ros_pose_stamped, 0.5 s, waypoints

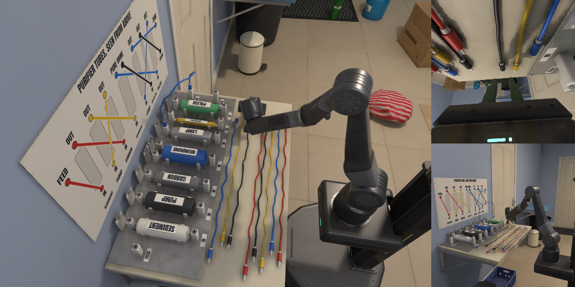R 515 -319 54, -1 -71 -71, 100 -1 0, 25. Base. Camera 512 620 999, 11 -60 -79, -99 -17 0
pose: {position: {x: 0.5150, y: -0.3186, z: 0.0543}, orientation: {x: 0.657, y: 0.650, z: -0.273, w: 0.267}}
gripper: {position: 0.0253}
base: {forward: 0.0000, left: 0.0000, turn_left: 0.000}

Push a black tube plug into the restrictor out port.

pose: {position: {x: 0.5144, y: -0.3179, z: 0.0186}, orientation: {x: 0.663, y: 0.644, z: -0.274, w: 0.264}}
